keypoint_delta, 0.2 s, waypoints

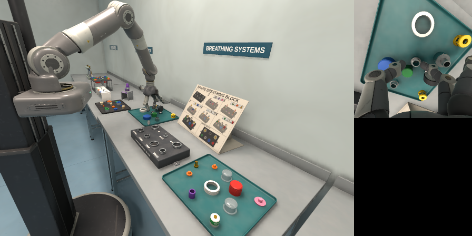R -184 424 1190, -1 100 5, 50 -4 87, 36, tips 0 -31 176, 30 125 157, 0 28 178, -30 125 157. Base. Camera 487, 2 39 92, 100 -4 0

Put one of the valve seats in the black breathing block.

R520500498479499511489498515t500500500i500500500m500500500r500500500 B500500500
